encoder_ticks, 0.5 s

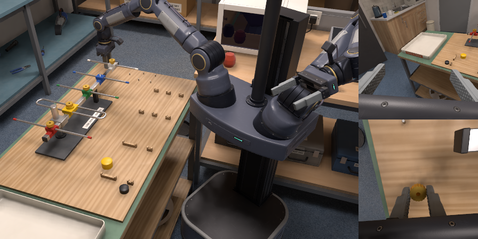R joints 88 44 16 56 -17 62 -8, 149 -768 60, 0 0 -100, 90 43 0, 27. L joints 2 -49 -18 133 32 46 91, 294 254 422, 84 -44 -31, -52 -81 -27, 110. Torso joints 551. Base. Camera 1077 577 972, -58 -53 -62, -68 73 1
3050,2546,2229,2689,1856,2755,1953,27,2069,1492,1844,3557,2416,2569,3086,110,551,0,0,2048

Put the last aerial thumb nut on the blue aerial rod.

3029,2406,2273,2764,1842,2830,1825,0,2069,1492,1846,3556,2417,2570,3087,110,551,0,0,2048
